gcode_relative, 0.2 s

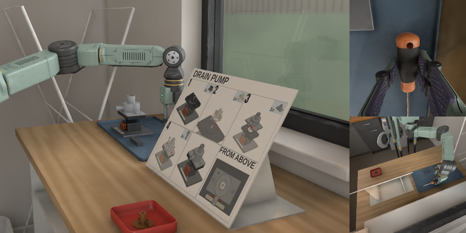R 842 -106 33, 1 3 -100, 97 -23 1, 32. Base. Camera -21 -1272 403, 58 78 -22, 80 -60 0

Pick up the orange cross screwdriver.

G91 G1 X3.0 Y7.1 Z16.3 A3.4 B-0.8 C-5.0 S0.0
